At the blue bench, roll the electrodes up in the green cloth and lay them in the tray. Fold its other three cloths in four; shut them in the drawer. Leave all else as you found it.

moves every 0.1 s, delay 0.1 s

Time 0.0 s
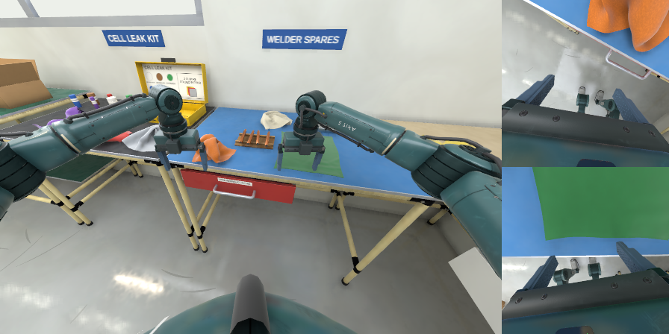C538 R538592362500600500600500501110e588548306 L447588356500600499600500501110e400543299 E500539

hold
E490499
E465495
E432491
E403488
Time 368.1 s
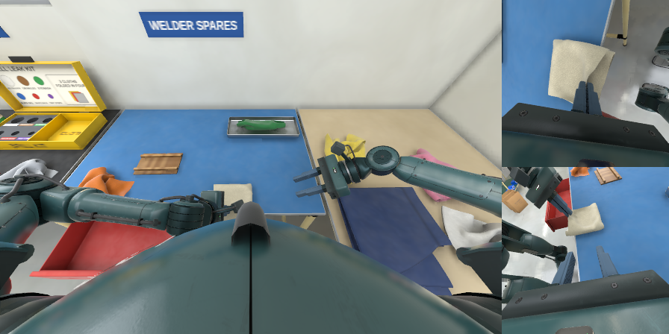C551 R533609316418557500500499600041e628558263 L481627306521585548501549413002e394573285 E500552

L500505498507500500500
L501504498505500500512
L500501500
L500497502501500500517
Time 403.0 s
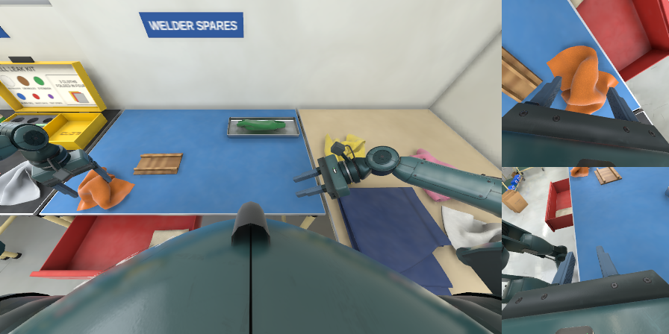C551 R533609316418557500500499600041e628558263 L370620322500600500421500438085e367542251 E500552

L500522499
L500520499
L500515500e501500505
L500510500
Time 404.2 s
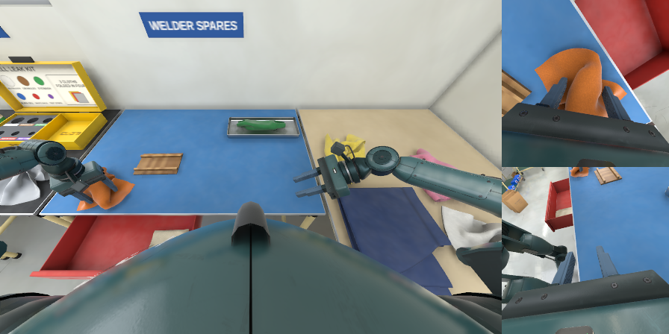C551 R533609316418557500500499600041e628558263 L370631321500600500421500438062e368544254 E500552

hold
L500500500500500500480
hold
hold
hold
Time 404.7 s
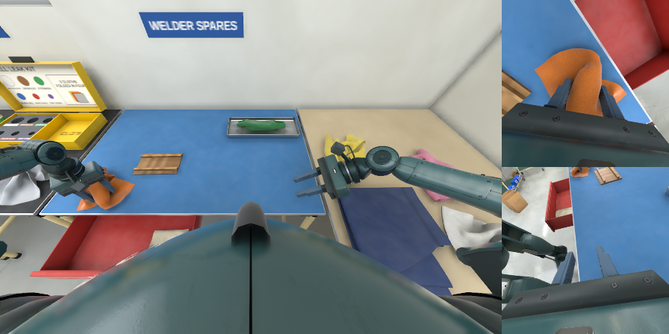C551 R533609316418557500500499600041e628558263 L370631321500600500421500438048e368544254 E500552

hold
hold
L500500500500500500490
L500500500500500500490
L500500500500500500490
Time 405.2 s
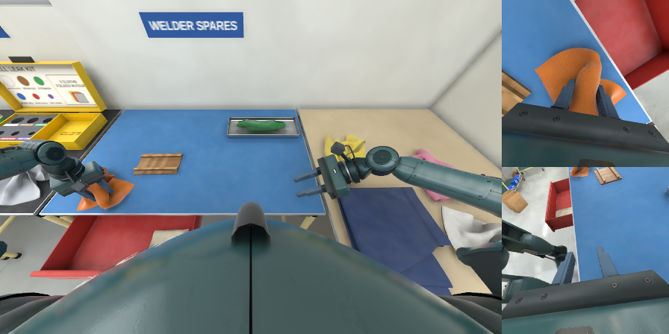C551 R533609316418557500500499600041e628558263 L370631321500600500421500438036e368544254 E500552

L500500500500500500490
hold
hold
L500500500500500500490
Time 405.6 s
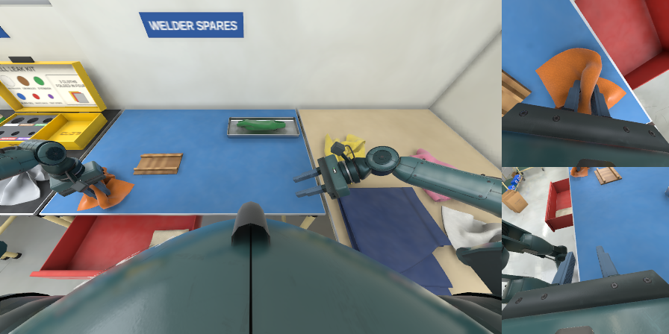C551 R533609316418557500500499600041e628558263 L370631321500600500421500438020e368544254 E500552

L500500500500500500490
L500500500500500500494
L500500500500500500494
hold
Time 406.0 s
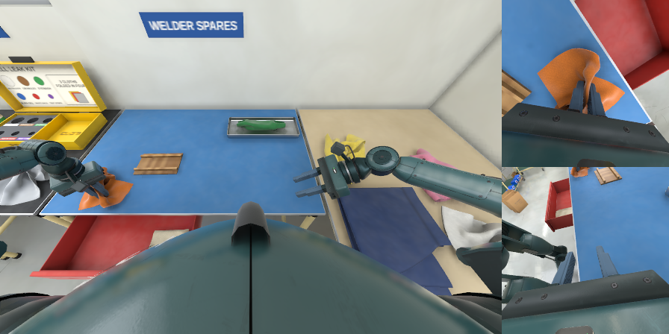C551 R533609316418557500500499600041e628558263 L370631321500600500421500438008e368544254 E500552

hold
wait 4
L500490500500499500500
L500479499500498500500
L500467499500498500500
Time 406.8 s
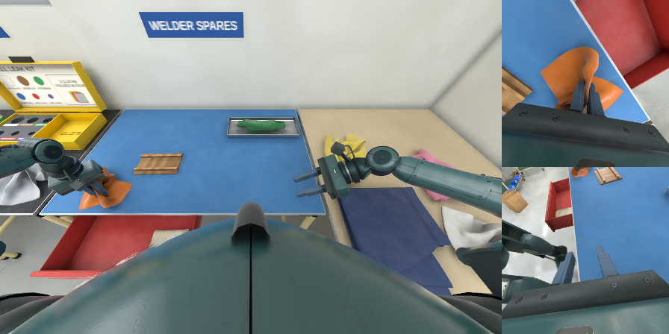C551 R533609316418557500500499600041e628558263 L370628321500600500422500437007e367544253 E500552

L500460498500497500500
L501455499500497500500
L501454499500496500500
L502454498499494499500
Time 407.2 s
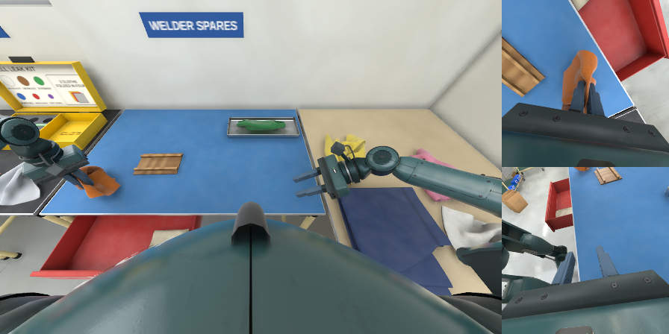C551 R533609316418557500500499600041e628558263 L371611321500600500425500434007e366540248 E500552

L504455498499493499500
L506455498500492499500
L508455498500490498500
L510455498499490498500
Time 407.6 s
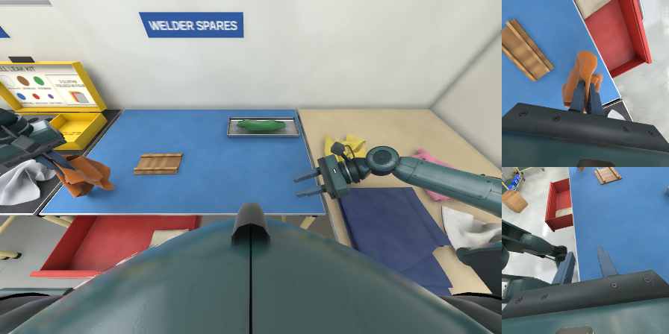C551 R533609316418557500500499600041e628558263 L372591320501600501433501426007e366538245 E500552

L512456498499490498500
L514458498499490498500
L516459497499490497500
L519462498499490497500
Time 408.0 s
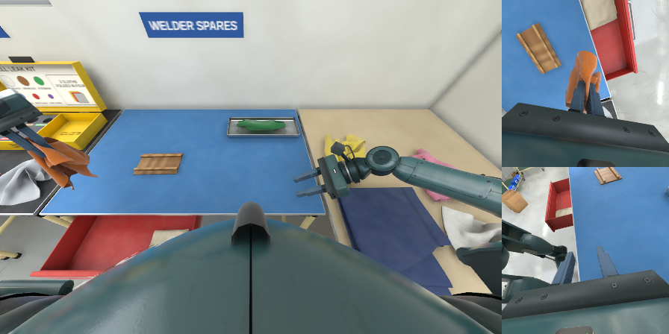C551 R533609316418557500500499600041e628558263 L378573319504600500445502417007e366536247 E500552

L524463498499490496500
L529464498499490496500
L533465498498490496500e504492516
L537467498498490495500e505488516
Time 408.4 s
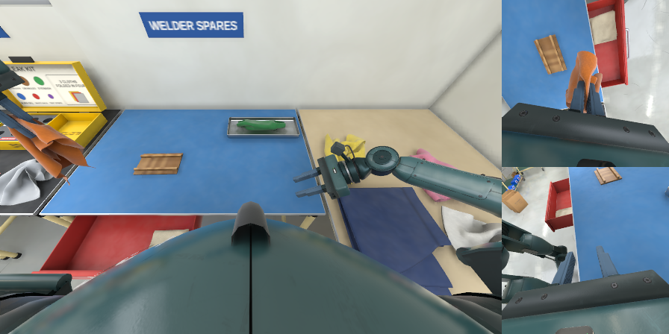C551 R533609316418557500500499600041e628558263 L389557318510600500458504409007e367535252 E500552

L540470499499489495500e505486515
L540476499499490496500e506489517
L541481500498490495500e506489516
L542486501498491495500
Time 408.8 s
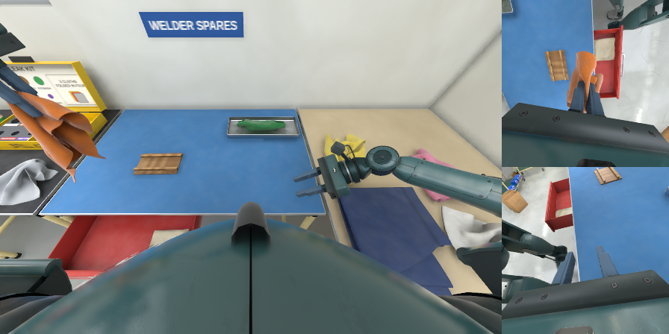C551 R533608316418557500500499600041e628557263 L406545318516599500472505404007e369529259 E500552

L543488502498493495500
L544490504498494495500
L546491506498493495500
L547492506499493495500
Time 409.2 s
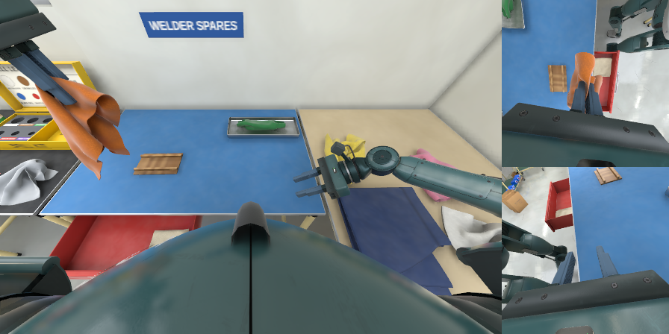C551 R533609316418557500500499600041e628558263 L424540319522597499484503401004e372525267 E500552

L547494506499493495500
L546496506499494496500e515491522
L546497505498495496500e517489522
L546497505499497497500e519490523
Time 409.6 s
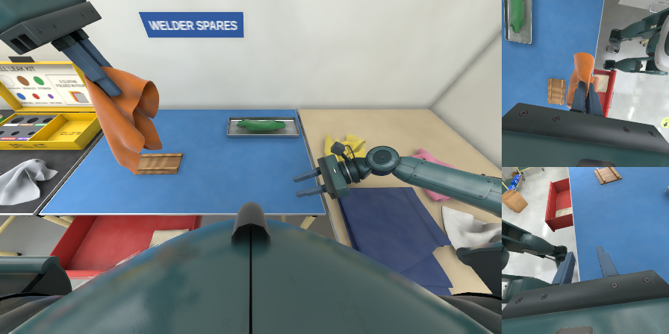C551 R533609316418557500500499600041e628558263 L444537322528596500493502400004e379522278 E500552

L546498505499497497500e521490523
L546499505499497497500
L544499505
L540499504500498498500
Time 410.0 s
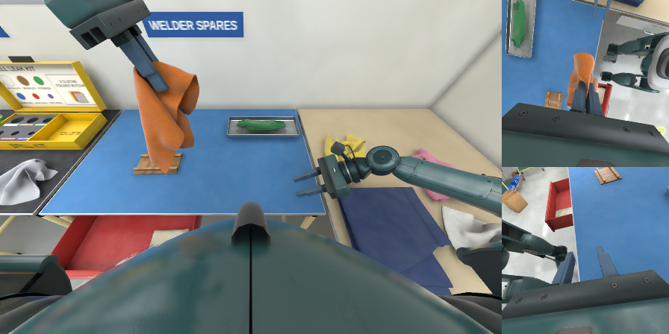C551 R533609316418557500500499600041e628558263 L466537324532595500498500400004e390516290 E500552

L536499504500498498500
L526500503500498498500
L518500502
L509500501
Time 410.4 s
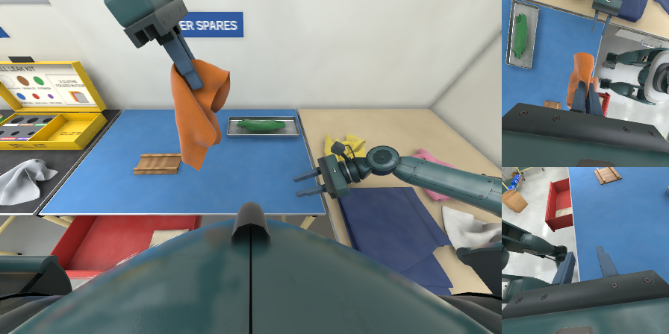C551 R533609316418557500500499600041e628558263 L478537326534594500501500400004e398515296 E500552

hold
hold
hold
hold
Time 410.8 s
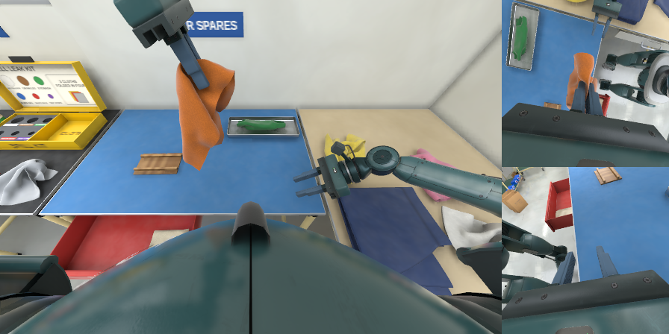C551 R533609316418557500500499600041e628557263 L479536326534594501501500400004e398515296 E500552

hold
hold
hold
hold
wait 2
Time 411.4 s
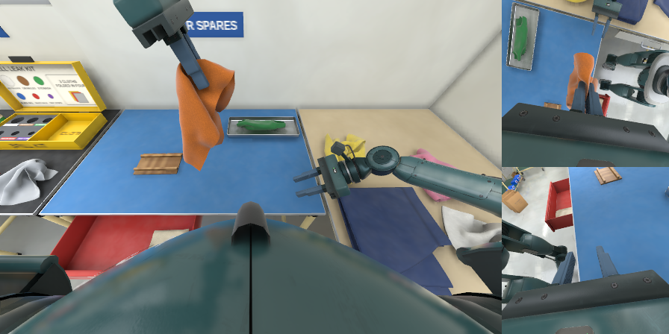C551 R533609316418557500500499600041e628558263 L479536326534594501501500400004e398515296 E500552

hold
hold
R497493502500500501500
R493484505500500502500
R489474508500500504500
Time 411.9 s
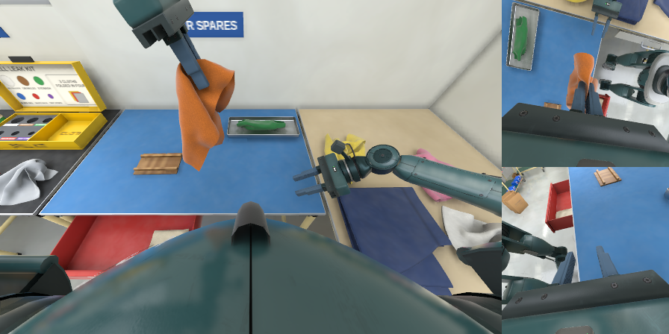C551 R532607317417556500500499600041e627557263 L479536326534594501501500400004e398515296 E500552

R486467510500500505500
R484464511500500505500
R484464511500500505500
R484464512500500506500
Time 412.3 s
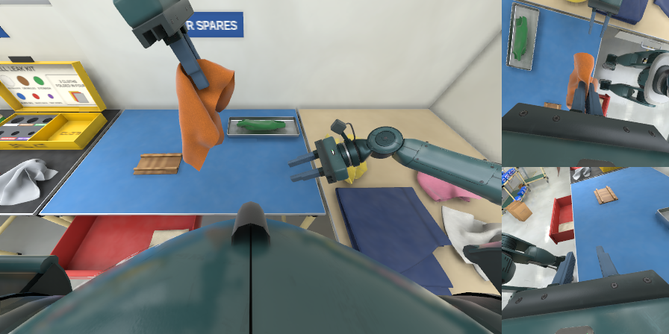C551 R526593321414550500500499600041e626557267 L479536326534594501501500400004e398515296 E500552

R485464512500500506500e494497514
R485464511500500506500e493496515
R485465511500500506500e493496515
R486468510500500505500
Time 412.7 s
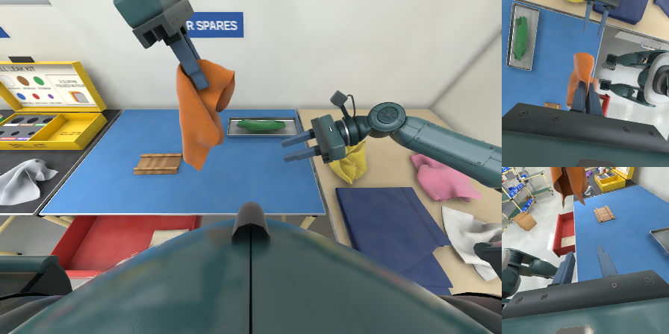C551 R519578326410543500500500600041e624556273 L479537326534594501501500400004e398515296 E500552

R488472509500500504500
R491479507500500503500
R494485504500500503500
R497492502
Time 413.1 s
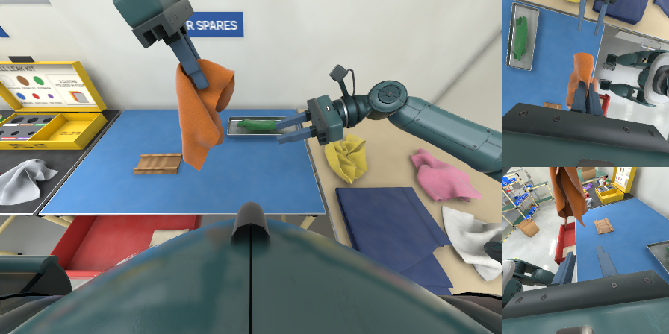C551 R515566330407538500499500600041e620555279 L479536326534594501501500400004e398515296 E500552

hold
hold
hold
R499498501500500502500 L500500500500500498500
R498496501500500503497 L500500499500500495500
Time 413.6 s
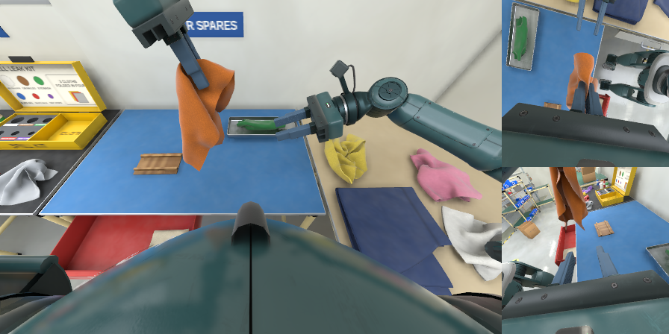C551 R514565330407537500500500600041e620555279 L479536326534594501501500400004e398515296 E500552

R497494502500500505500 L499500499499500492500
R496493503500500506500 L498501499499500489500e485510491
R495492503500500507500 L498501499500500488500
R495491503500500507500 L498500499500500489500
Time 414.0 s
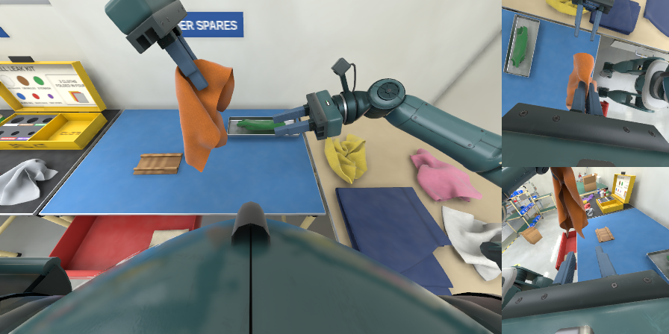C551 R513562331404529500500500600038e619557279 L479537326546589500501500400004e394518294 E500552

R496491503500500507500 L498500499500500489500
R496491503500500507497 L499500499500500488500
R496492503500500507500 L498500499500500488500
R496491503500500507500 L498499499500500489500
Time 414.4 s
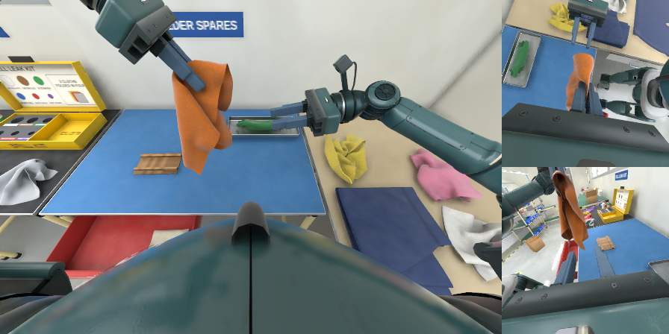C551 R511559332402519500499500600035e618560280 L478537325561580500501500400004e388524290 E500552

R496491503500500508500e496505502 L498500500500500489500
R496491503500500508500 L498500500500500489500
R496493503500500506500 L498500499500500490500
R496494502500500505497 L498499499500500491500
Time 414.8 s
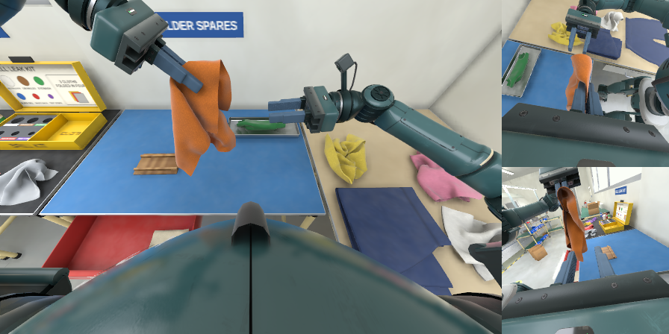C551 R509555333400508499499500600035e616563281 L477537325573569501501500400004e383530285 E500552

R497495502500500504500 L499499499500500493500
R498496501500500503500e496508500 L499500500500500495500
hold
R500500500
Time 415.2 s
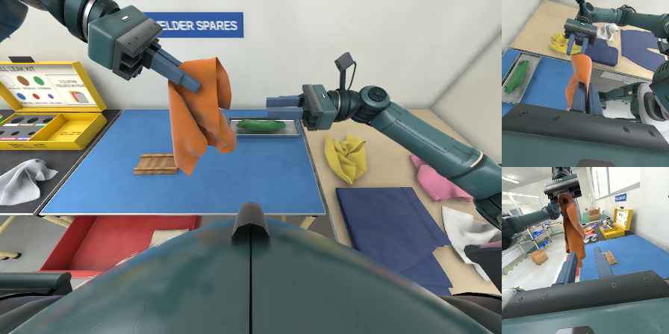C551 R508553334400503499499500600032e614566281 L477537325579562501501500400004e380533282 E500552

hold
hold
hold
hold
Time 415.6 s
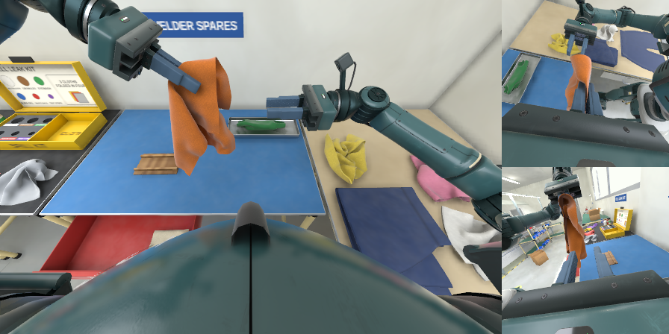C551 R508553334400503499499500600032e614566281 L477537325579562501501500400004e380534282 E500552

hold
hold
hold
hold
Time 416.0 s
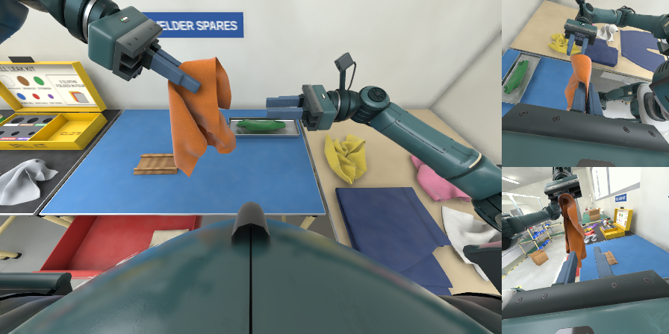C551 R508553334400503499499500600032e614566281 L477537325579562501501500400004e380534282 E500552

hold
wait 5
R498500500502501501500
R495500500505501502500
R491499500508501503500
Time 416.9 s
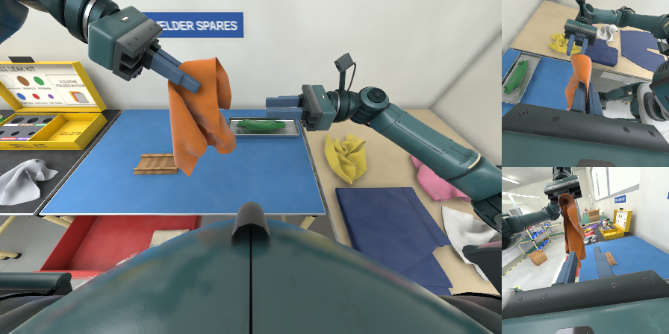C551 R507553334400502500500498600032e614567281 L477537325579562501501500400004e380534282 E500552

R489499500510502503500
R489499500511502504500
R489500499511502504497
R489500500511502504500
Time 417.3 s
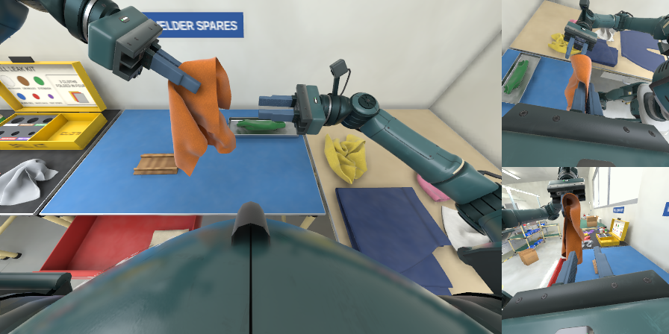C551 R503553334400497502503483599031e611571282 L477537325579562501501500400004e380534282 E500552

R489499500510502504500
R488500500510502503500
R488500499511502503500
R489499499511502504500
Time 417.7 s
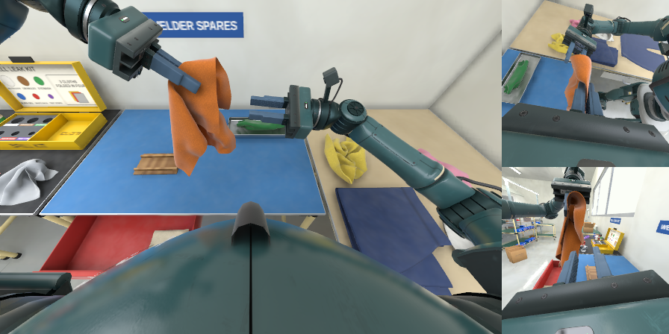C551 R498553334401491504507468595029e607576282 L477537325579562501501500400004e380534282 E500552

R489499499510501504500e489511501
R490500500509501503500e490509502
R491500500508502503500e491509501
R494500500507502502500
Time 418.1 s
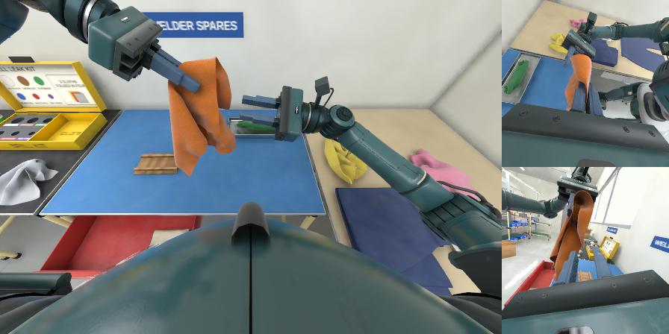C551 R493552334401485504511455589029e602581283 L477537325579562501501500400004e380533282 E500552

R496499499505501502500
hold
R499500500
hold
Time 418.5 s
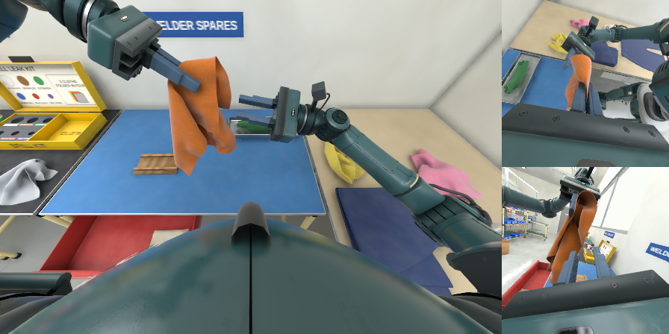C551 R492552333402482505513450586029e600584282 L477536325579562501501500400004e380534282 E500552

hold
R499502500500499501500
R497504501501498503497
R495505502501496506500
R493505502501495508500
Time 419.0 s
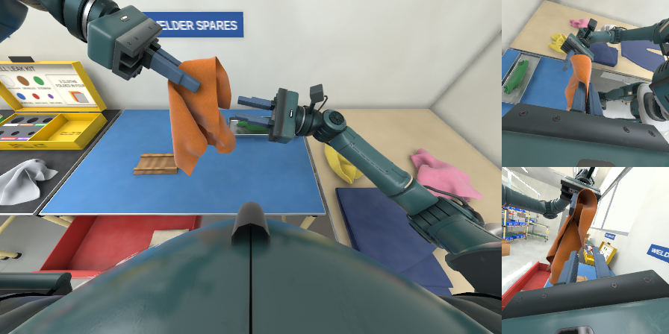C551 R491553334402479503513450586026e598585282 L477536325579562501501500400004e380534282 E500552

R491504502501496508500
R490502501501496507500
R489499500501497504500
R488498500
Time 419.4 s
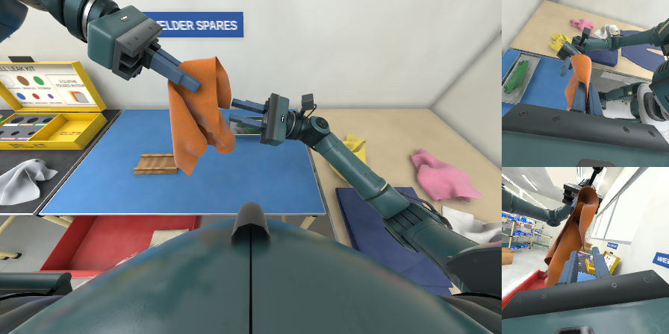C551 R487554334405468496513450586026e588592282 L477536325579562501501500400004e380533282 E500552

R488496500
R488496499
R490496499
R493497499
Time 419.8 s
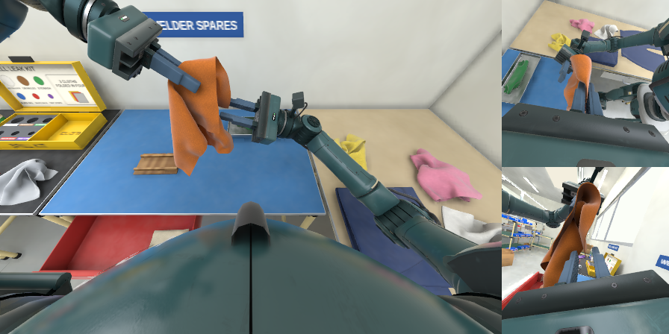C551 R482553334405468495512450586026e584592284 L477536325579562501501500400004e380533282 E500552

R497498500
Re502498501
hold
hold
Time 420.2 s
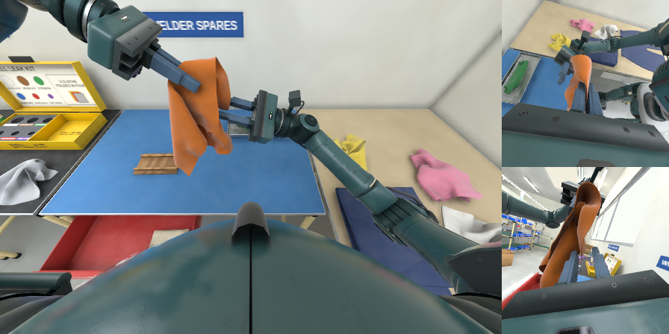C551 R481552334405468495513450586026e583592285 L477536325579562501501500400004e380534282 E500552

hold
hold
R500500500500500500486
hold
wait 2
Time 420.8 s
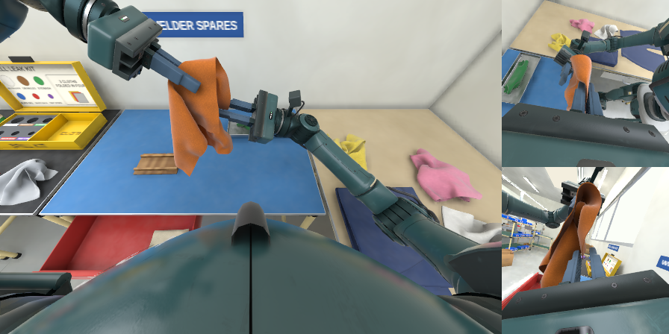C551 R481552334405468495513450586012e584592285 L477536325579562501501500400004e380534282 E500552

R500500500500500500488
hold
hold
hold
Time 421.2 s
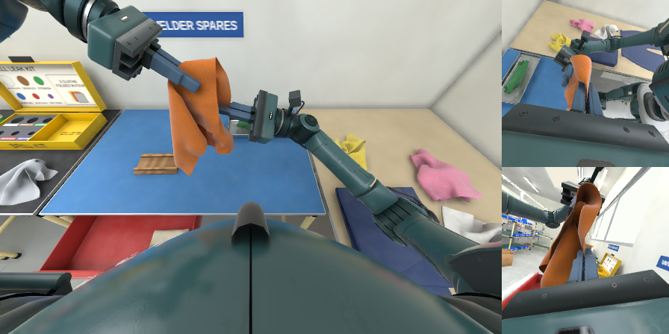C551 R481552334405468495513450586002e584592285 L477536325579562501501500400004e380534282 E500552

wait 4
R502499500497501499500
R503498500494501497500 L499501500
R505496500492502494500 L499502500
R506494500490502492500 L499503500500500499500
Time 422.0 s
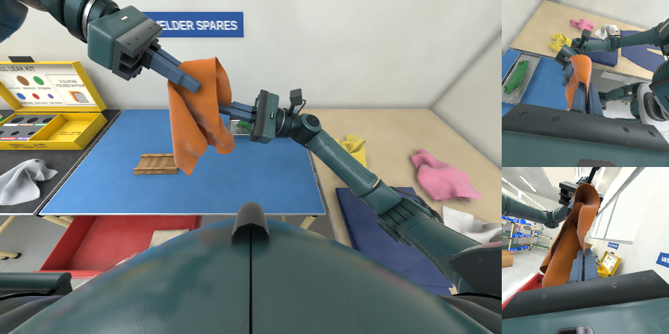C551 R481552334405470498512453588002e586591285 L476537325579562501501500400004e380534282 E500552

R506494499488503491500 L499503501
R505494499488503491500 L499503501
R505493499488502491500 L499503501
R506493499488502491500e524459510 L498503501500500499500
